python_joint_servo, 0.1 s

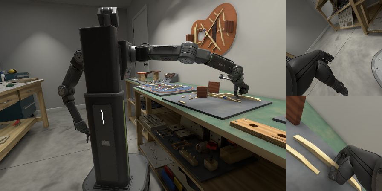R joints 93 123 -117 57 119 -33 -25, 64 -819 801, 0 0 -100, 58 -81 0, 3, tips 15 27 90, 15 49 91, 5 37 55, -8 33 50, -18 33 45. L joints 8 43 -112 78 135 68 -31, 128 288 436, 6 5 -100, -98 -21 -7, 81, tips 13 10 103, 18 -89 104, 3 -90 105, -11 -90 102, -24 -88 86. Torso joints 641. Base. Camera -904 -361 1035, 96 15 -22, 15 -99 -5
right.servo_j([1.622, 2.149, -2.051, 0.988, 2.072, -0.578, -0.433])
right.gripper.move(0.003)
right.move_thumb(0.015, 0.027, 0.090)
right.move_index(0.015, 0.049, 0.091)
right.move_middle(0.005, 0.037, 0.055)
right.move_ring(-0.008, 0.033, 0.050)
right.move_little(-0.018, 0.033, 0.045)
left.servo_j([0.133, 0.753, -1.955, 1.359, 2.353, 1.195, -0.542])
left.gripper.move(0.081)
left.move_thumb(0.013, 0.010, 0.103)
left.move_index(0.018, -0.089, 0.104)
left.move_middle(0.003, -0.090, 0.105)
left.move_ring(-0.011, -0.090, 0.102)
left.move_little(-0.024, -0.088, 0.086)
torso.move(0.641)
base.move(0.000, 0.000, 0.000)

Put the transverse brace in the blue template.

right.servo_j([1.488, 2.181, -1.902, 1.052, 2.052, -0.630, -0.374])
right.gripper.move(0.000)
right.move_thumb(0.015, 0.031, 0.088)
right.move_index(0.016, 0.045, 0.090)
right.move_middle(0.005, 0.038, 0.054)
right.move_ring(-0.008, 0.034, 0.050)
right.move_little(-0.018, 0.034, 0.044)
left.servo_j([0.133, 0.752, -1.955, 1.358, 2.352, 1.194, -0.540])
